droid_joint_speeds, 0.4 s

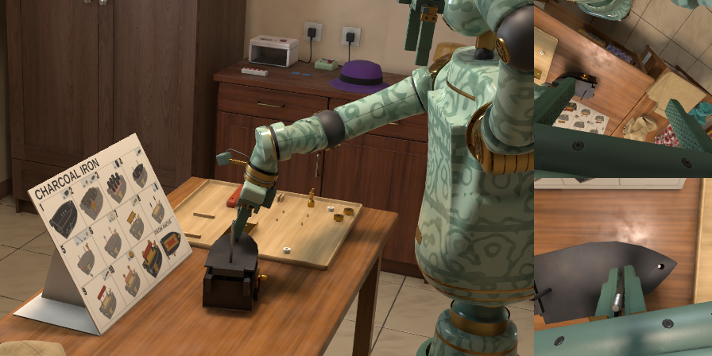R joints 68 11 -70 88 82 -117 -70, 532 -18 899, 30 -2 -95, -8 -100 -1, 6. L joints -5 131 74 110 -87 146 -172, 244 228 1352, 4 0 -100, -1 100 -1, 110. Torso joints 325. Base. Camera 499 1715 1635, -1 -94 -33, -100 -1 6

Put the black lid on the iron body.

[-0.03, 0.00, -0.01, -0.01, -0.05, 0.04, -0.03, 1.00, 0.00, 0.00, 0.00, 0.00, 0.00, 0.00, 0.00, 0.00, 0.000, 0.000, 0.000, 0.000]
